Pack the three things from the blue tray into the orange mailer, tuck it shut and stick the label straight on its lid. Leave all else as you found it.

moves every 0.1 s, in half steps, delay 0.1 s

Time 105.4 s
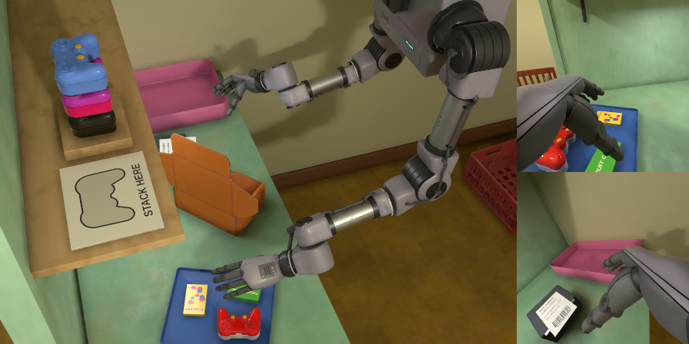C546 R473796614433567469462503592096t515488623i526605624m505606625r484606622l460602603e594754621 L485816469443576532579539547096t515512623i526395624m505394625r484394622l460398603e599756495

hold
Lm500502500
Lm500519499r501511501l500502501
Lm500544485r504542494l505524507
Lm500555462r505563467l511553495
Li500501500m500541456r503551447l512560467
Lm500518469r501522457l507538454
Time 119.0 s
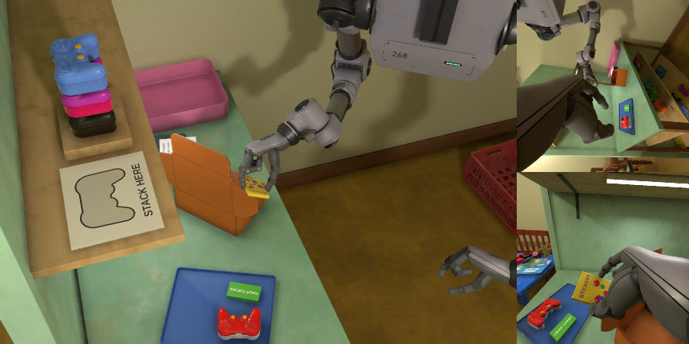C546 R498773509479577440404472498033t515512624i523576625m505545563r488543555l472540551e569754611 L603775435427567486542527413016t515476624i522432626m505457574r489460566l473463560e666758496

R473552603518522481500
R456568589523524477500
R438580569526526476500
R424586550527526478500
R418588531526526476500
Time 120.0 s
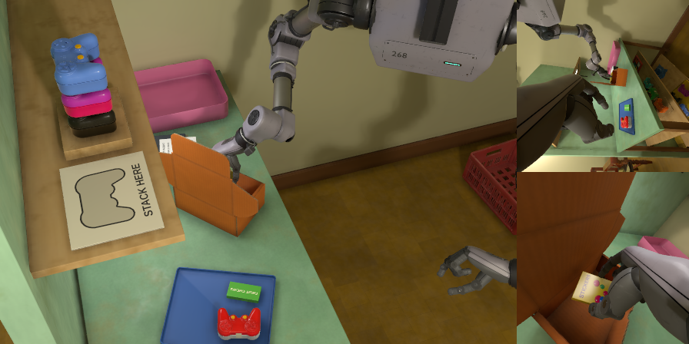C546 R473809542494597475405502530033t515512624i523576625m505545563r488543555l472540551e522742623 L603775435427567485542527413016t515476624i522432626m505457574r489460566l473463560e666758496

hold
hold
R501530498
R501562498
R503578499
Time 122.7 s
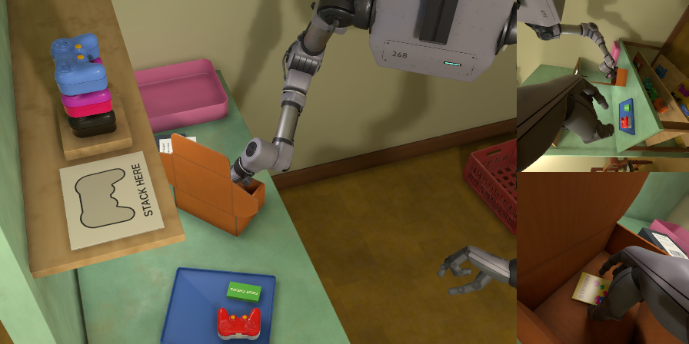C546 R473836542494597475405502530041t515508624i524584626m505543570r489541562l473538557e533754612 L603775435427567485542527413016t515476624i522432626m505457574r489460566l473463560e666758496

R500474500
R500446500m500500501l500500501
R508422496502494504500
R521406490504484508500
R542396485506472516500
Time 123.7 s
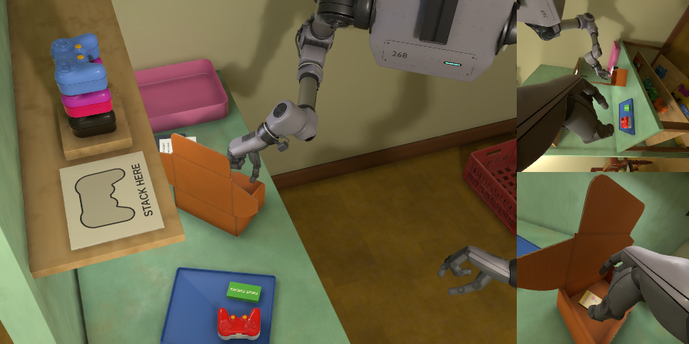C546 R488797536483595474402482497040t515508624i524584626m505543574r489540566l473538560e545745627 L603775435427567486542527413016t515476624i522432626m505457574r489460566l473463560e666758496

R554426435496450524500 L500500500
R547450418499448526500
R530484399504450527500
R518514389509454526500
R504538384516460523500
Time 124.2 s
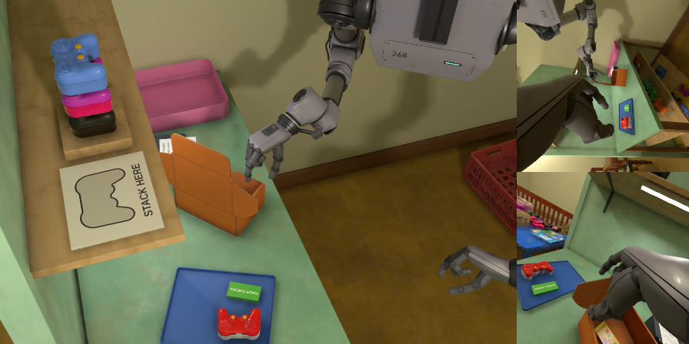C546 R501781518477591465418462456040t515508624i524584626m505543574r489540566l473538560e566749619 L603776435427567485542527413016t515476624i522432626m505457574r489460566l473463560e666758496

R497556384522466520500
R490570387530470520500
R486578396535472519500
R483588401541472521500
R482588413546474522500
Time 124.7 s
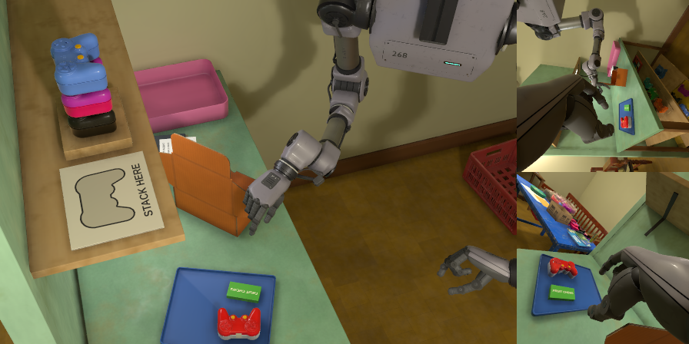C546 R499796488468592478445463425040t515508624i524584626m505543574r489540566l473538560e564764589 L603776435428567485542527413016t515476624i522432626m505457574r489460566l473463560e666758496

R485584422547476523500
R489576434541478521500
R493568454532482517500
R492558470521486512500
R496532485511492505500
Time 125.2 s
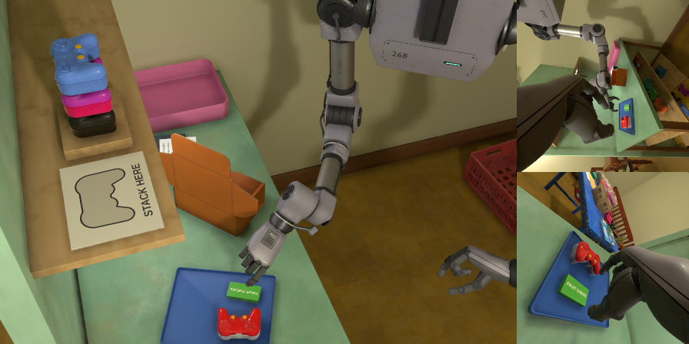C546 R495818470451587506468488406040t515508624i524584626m505543574r489540566l473538560e557768563 L603775435428567485542527413016t515476624i522432626m505457574r489460566l473463560e666758496

R498512496
hold
hold
R494520501497500501500t500501500i500498500
R488540499
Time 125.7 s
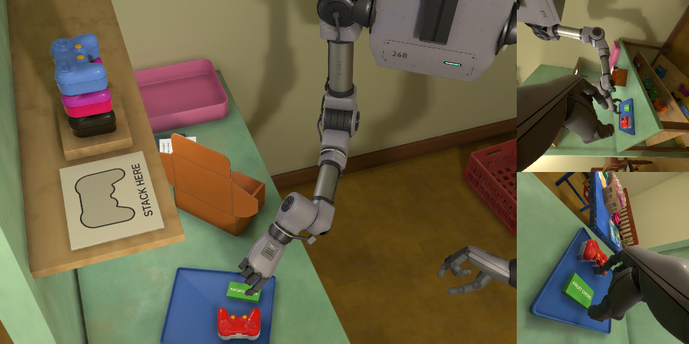C546 R494822469449586508471492405040t515508624i524584626m505543574r489540566l473538560e556767560 L603776435427567485542527413016t515476624i522432626m505457574r489460566l473463560e666758496

R484548501t500506500i499493500m500500498r500500498l500500498
R484548501t500502500i500499500m500501500r500500501l500499500
R486540503t500503500i500497500r500499500l500500499
R490530500t500499500i500503500r500500501l500500501
R494516501m500500501
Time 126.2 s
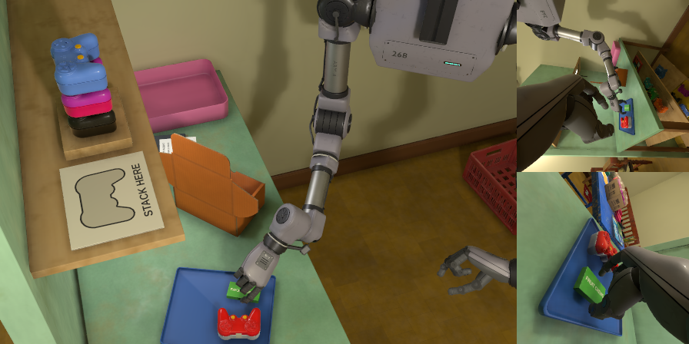C546 R491833469449586508471491405035t515512624i524580626m505544573r489540566l473537559e550768559 L603775435427567485542527413016t515476624i522432626m505457574r489460566l473463560e666758496

hold
Rt500499500
hold
Rt501501500i500498500
Rt501505500i500495500
Rt500508500i499492500
Rt500511500i499490500
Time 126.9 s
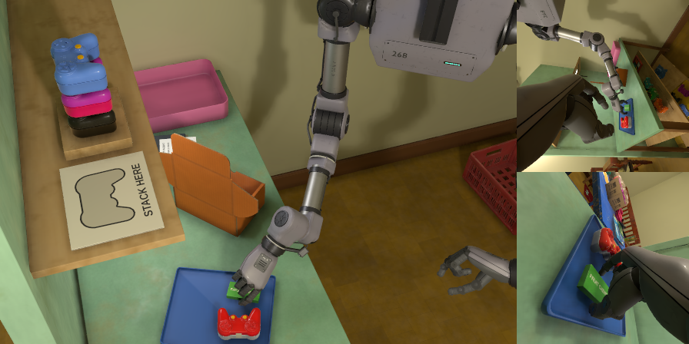C546 R490835469449586507471491405035t515512624i524581626m505544574r489540566l473537559e549768558 L603776435427567485542527413016t515476624i522432626m505457574r489460566l473463560e666758496

Rt501500500i500498500
Rt501504500i500495499m500500498r500500499l500500499
Rt501508499i499491498m500500497r500500497l500500497
Rm500500497
Rt501511498i499490498m500500497r500500497
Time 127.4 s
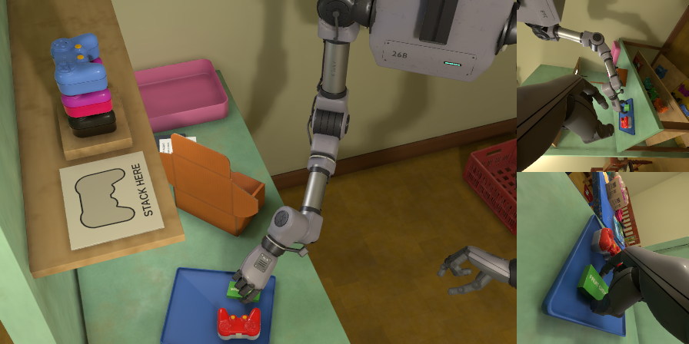C546 R490835469449586507471491405026t514518624i523573625m505544573r489540565l473537558e549768558 L603776435427567485542527413016t515476624i522432626m505457574r489460566l473463560e666758496

Rm500500497r500500497l500500498
R500496500m500500497l500500498
R500478500m500500497r500500497l500500498
R499456502499498502500m500500497l500501498
R490436508497494508500m500500497r500501497l500501498
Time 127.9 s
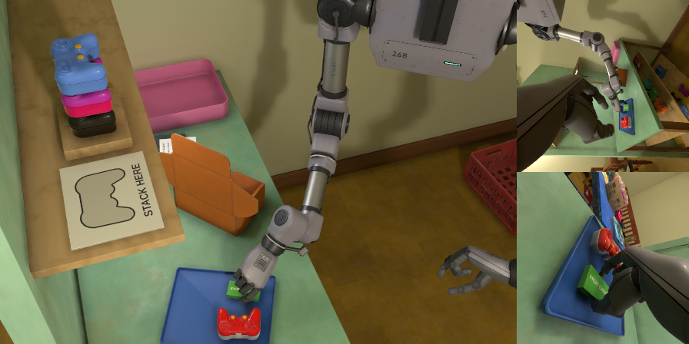C546 R490834469449586507471491405024t514519624i523573625m505544568r489540560l473537555e549768559 L603776435427567485542527413016t515476624i522432626m505457574r489460566l473463560e666758496

R477418516495492514500
R470402526492494519500m500500497r500501498l500501498
R471392531490500522500
R476388539490512522500
R479384544488524518500t502510499m500501499r500501499l500501499
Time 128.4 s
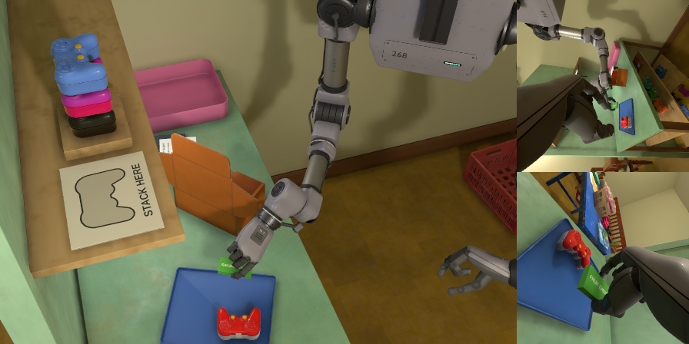C546 R484810474438579500477482404024t514519624i523573625m505544564r488541557l473539552e551768570 L603776435427567486542527413016t515476624i522432626m505457574r489460566l473463560e666758496

R482386548487532513500
R481386552486536510500
R481392560486534510500
R482396565486530510500
R485396572488528511500
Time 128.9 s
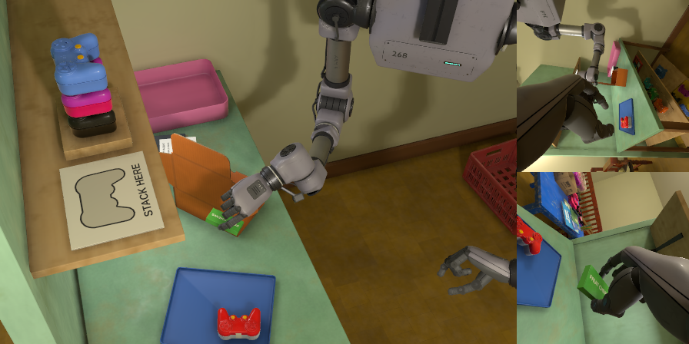C546 R479780487431571508456467416025t514519624i523573625m505545563r488542556l472540551e554767577 L603775435427567485542527413016t515476624i522432626m505457574r489460566l473463560e666758496

R487400576488524514500
R491406581490518518500
R495414589494518520500
R504436600498522518500
R511464607500526514500
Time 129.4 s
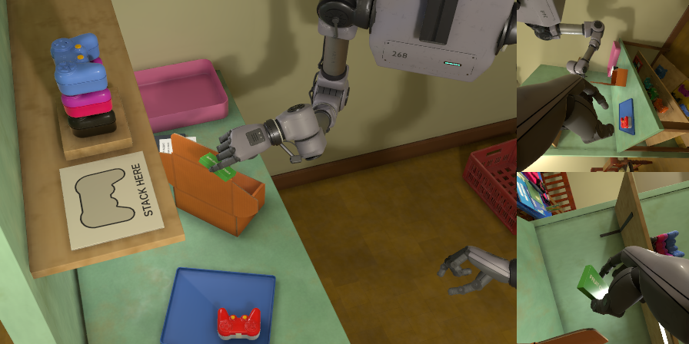C546 R476753509424563515447452430025t514519624i523573625m505545563r488542556l472540551e551766588 L603776435427567486542527413016t515476624i522432626m505457574r489460566l473463560e666758496

R516504611499532504500
R516540608498538496500
R512574588497532486500
R505596571497522479500
R493610549502508472500
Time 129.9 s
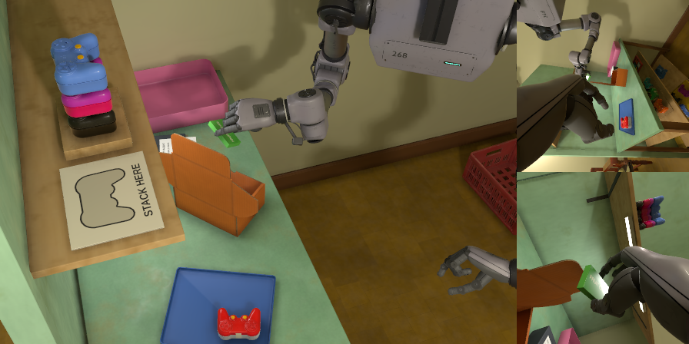C546 R479757537431563534430451448025t514519624i523573625m505545563r488542556l472540551e553757609 L603775435427567486542527413016t515476624i522432626m505457574r489460566l473463560e666758496

R484618530507496466500
R478622514509484462500
R479618503509476462500
R479614498508474467500
R482608495505476472500
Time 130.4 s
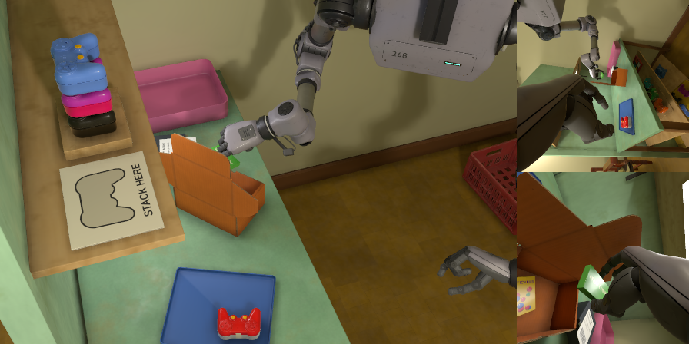C546 R476789545450579534423477441025t514519624i523573625m505545563r488542556l472540551e539749621 L603776435427567485542527413016t515476624i522432626m505457574r489460566l473463560e666758496

R487588494502484479500
R493568495501490488500
R498538499
R500512500
hold
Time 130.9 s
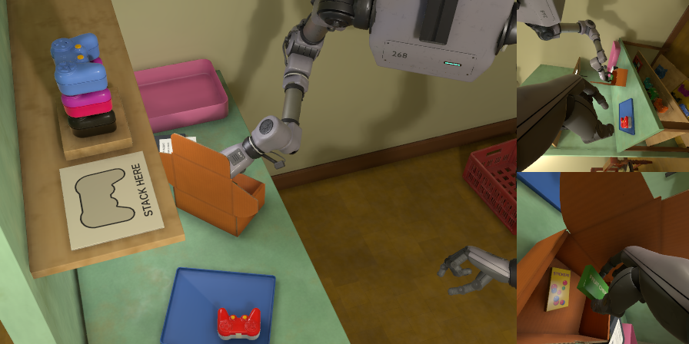C546 R473811544458586531429491430025t514519624i523573625m505545563r488542556l472540551e533748621 L603775435427567485542527413016t515476624i522432626m505457574r489460566l473463560e666758496

hold
hold
hold
R501528498
R502558497
R502574497
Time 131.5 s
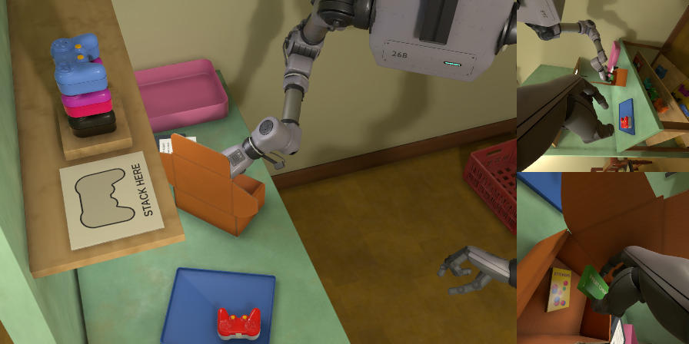C546 R473813544458586531429491430025t514519624i523573625m505545563r488542556l472540551e534749620 L603776435427567485542527413016t515476624i522432626m505457574r489460566l473463560e666758496

R501574498
R500562500
R501548498
R500534500
R500524500
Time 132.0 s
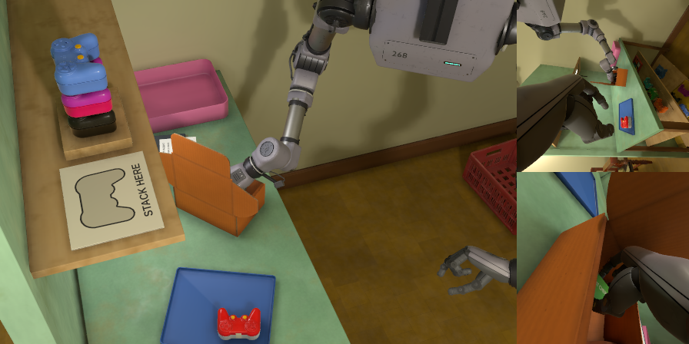C546 R474830543458585531429491430025t514519624i523573625m505545563r488542556l472540551e539755613 L603776435427567485542527413016t515476624i522432626m505457574r489460566l473463560e666758496

R500512500
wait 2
Rt501508499i499493499
Rt501503500i500498500
Rt500499500i500501500
hold
Rt500499500
Rt500499500i500501500
